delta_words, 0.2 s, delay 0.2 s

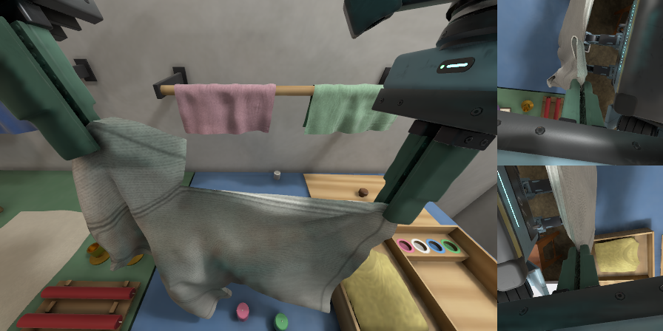R 134 121 97, -16 97 -20, -1 21 98, 3. L -115 54 102, 30 93 -20, -5 -20 -98, 4. Base. Head 0 38. Camera 481, 0 61 79, 100 0 0

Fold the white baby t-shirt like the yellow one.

R down 21 near 17 tipnear 4 close 3 L down 18 near 17 tipnear 4 close 3 B500500500 E500500
